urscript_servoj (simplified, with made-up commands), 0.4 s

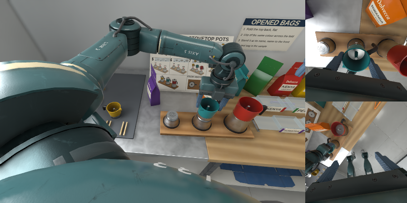R joints 121 17 -99 77 -62 98 -121, 478 -54 376, 0 0 -100, 0 -100 0, 110. L joints 89 36 -95 94 -92 83 91, 489 148 139, 2 0 -100, 53 -85 1, 73. Torso joints 389. Base. Head 45 47. Camera 86 56 537, 48 48 -73, 71 -71 0
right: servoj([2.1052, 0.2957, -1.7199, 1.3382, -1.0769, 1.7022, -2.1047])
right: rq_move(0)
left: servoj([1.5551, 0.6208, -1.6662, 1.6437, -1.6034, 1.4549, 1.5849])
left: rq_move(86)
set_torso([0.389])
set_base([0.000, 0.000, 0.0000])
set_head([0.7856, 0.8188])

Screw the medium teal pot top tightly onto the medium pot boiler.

right: servoj([2.1052, 0.2961, -1.7199, 1.3392, -1.0770, 1.7017, -2.1042])
left: servoj([1.5596, 0.6217, -1.6609, 1.6436, -1.5941, 1.4617, 1.5828])
left: rq_move(109)
set_base([0.000, 0.000, -0.0001])
